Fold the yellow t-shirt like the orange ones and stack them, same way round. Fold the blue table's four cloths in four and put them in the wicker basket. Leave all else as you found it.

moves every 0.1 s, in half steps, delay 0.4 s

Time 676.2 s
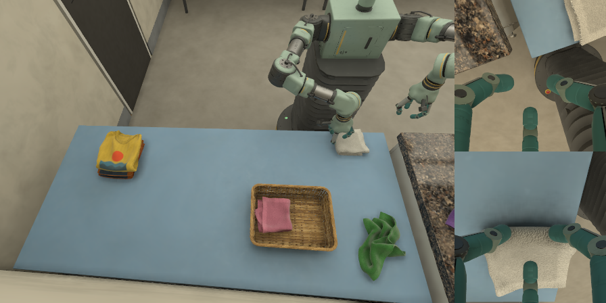C560 R609746403514599499557493582048t500468647i527516647m472516647e540672436 L670711409500600500400500492041t500529647i525486647m476486647e736651433

hold
R499502503
hold
hold
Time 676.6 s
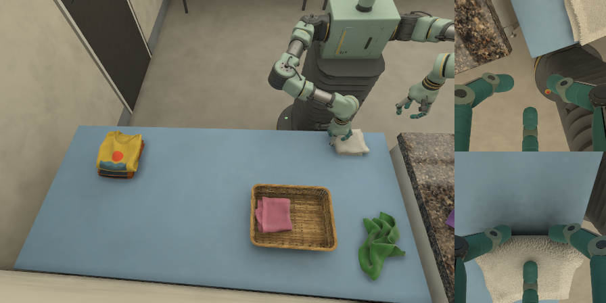C560 R609750403514599499557493582048t500468647i527516647m472516647e540675436 L670711409500600500400500492041t500529647i525486647m476486647e736651433

R499500503m499500500
R499502503
R499506503
R501506502
R501508502
hold
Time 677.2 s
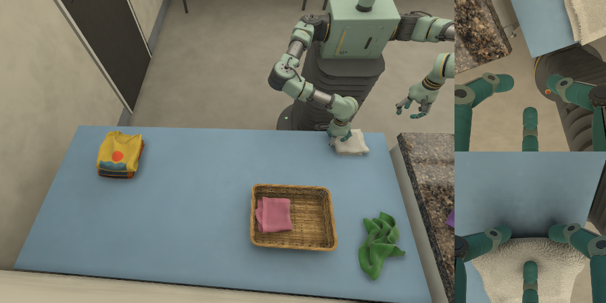C560 R608752403514599499557493582047t500468647i527516647m473516647e540676436 L670711409500600500400500492041t500529647i525486647m476486647e736651433

hold
hold
R499502503501500502500
hold
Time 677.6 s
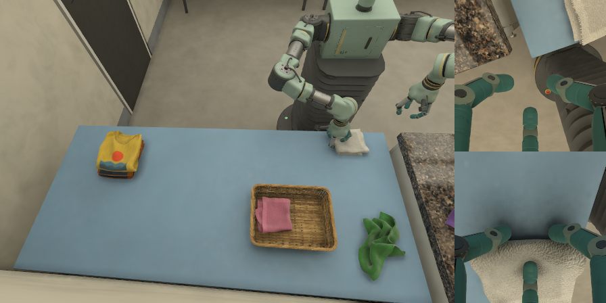C560 R608753403514599499557493582047t500468647i527516647m473516646e540677436 L670711409500600500400500492041t500529647i525486647m476486647e736651433

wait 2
Rt500505500i495497500m503498501
hold
Rt500505500i495497500
Rt500505500i495497500m504498500
Rt500505500i495497500m504497500
Rt500505500i495497500m505497500
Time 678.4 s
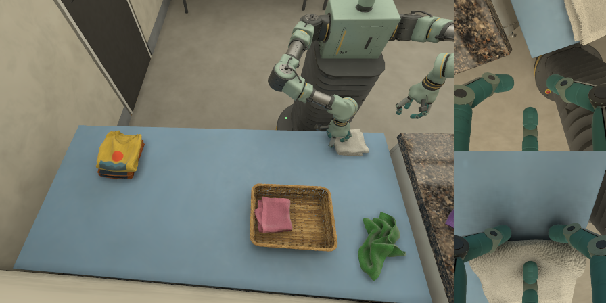C560 R608753403514599499557493582046t500469647i527515647m473516646e540677436 L670711409500600500400500492041t500529647i525486647m476486647e736651433

Rt500505500i494497500m501500500
Rt500505500i494497500
Rt500505500i494497500
Rt500505500i494497499
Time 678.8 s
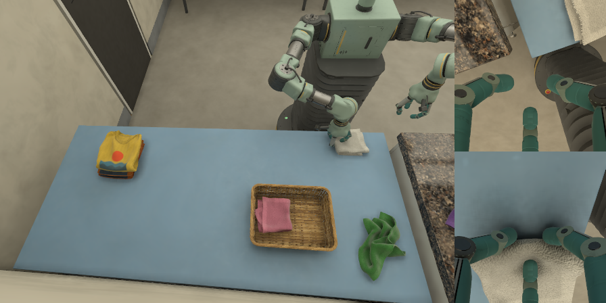C560 R609753403514599499557493582036t500476647i520512647m474515647e540677436 L671711409500600500400500492041t500529647i525486647m476486647e736651433

R499504503t500506500i494496499m500500501
Rt500506500i494496499
Rt500506499
Rt500506500i495497500
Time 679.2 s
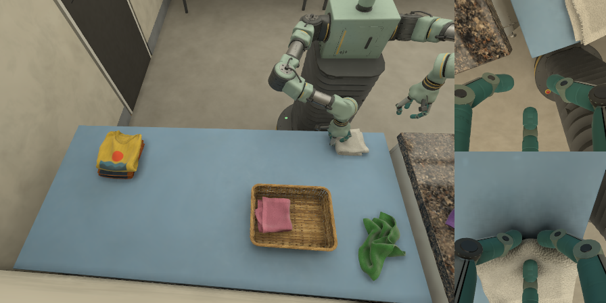C560 R609753403514599499557493582027t500481647i514509647m475515646e540677436 L670711409500600500400500492041t500529647i525486647m476486647e736651433

Rt500506500i495497500
Rt500506500i494496499
Rt500508499i497498499
Rt500505498i495496497m502498499
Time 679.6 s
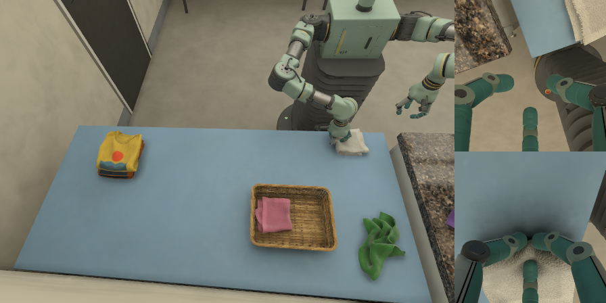C560 R609753403514599499557493582019t500488647i509505647m474515647e540677436 L670711409500600500400500492041t500529647i525486647m476486647e736651433

R499502503t500516491i480487487m518489493
Rt500527481i467479471m532481481
Rt500533474i461475458m540477471
R498504501t500529477i465476461m535481474
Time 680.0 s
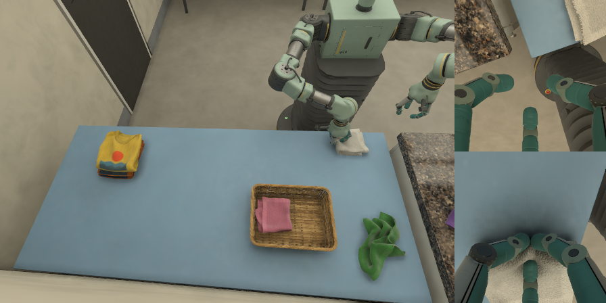C560 R609753403514599499557493582016t500491649i507506649m474515647e540677436 L670711409500600500400500492041t500529647i525486647m476486647e736651433

Ri466476462m533483476
hold
hold
Rt500527479
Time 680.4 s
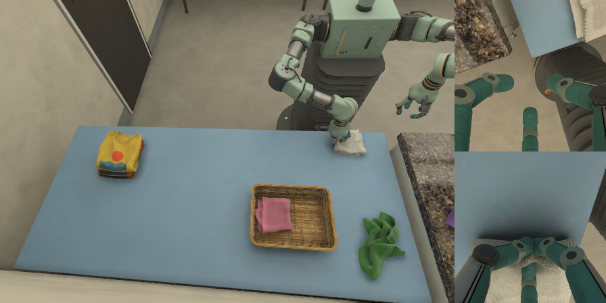C560 R609753403514599499557493582004t500498645i502506646m481509644e540677436 L670711409500600500400500492041t500529647i525486647m476486647e736651433

R499504503
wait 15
R499494503499500498500
R498490501500500494500
R500480500499502492500
R503472501500502487500m533483476
R504462500499502485500
R506452500498500484500
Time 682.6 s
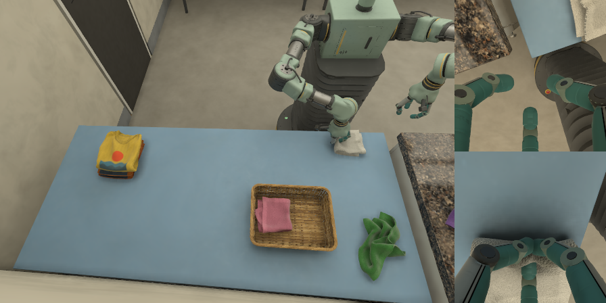C560 R609753403514599499557493582004t500498645i502506646m481509644e540677436 L670711409500600500400500492041t500529647i525486647m476486647e736651433

R510444498497500482500
R514436497497500480500
R519428495498502477500
R525422493498500477500
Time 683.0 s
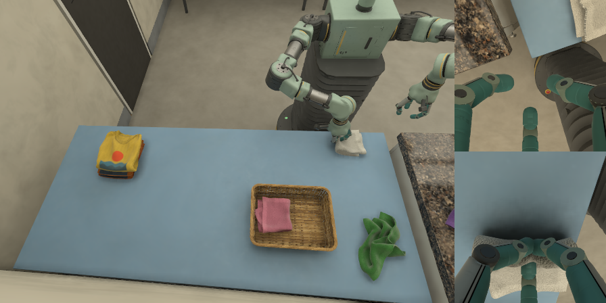C560 R609749403521598498557489582004t500498645i501506646m481509644e537677437 L670711409500600500400500492041t500529647i525486647m476486647e736651433

R527414492498500477500
R528410489497500480500
R527404488496502482500
R528400483495502487500
